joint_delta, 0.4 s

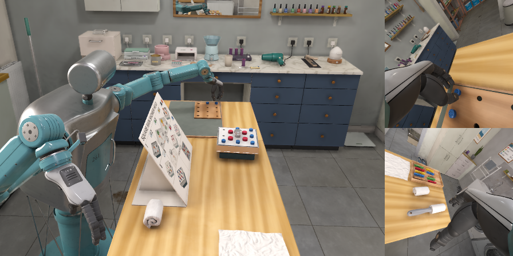R joints 145 84 -82 95 -106 105 -148, 465 -553 1072, 0 0 -100, 87 -50 0, 96, tips 15 -12 123, 21 106 124, 4 106 125. L joints 97 81 -64 56 59 -71 36, 501 764 884, 0 0 -100, -49 -87 0, 23, tips 16 -28 124, 23 -66 125, 6 -66 125. Torso joints 135. Base. Camera 836 -1047 1588, -23 87 -44, 97 26 1

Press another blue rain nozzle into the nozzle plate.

L474506493509512523517499t500498500i500501500m499501500 B500500500
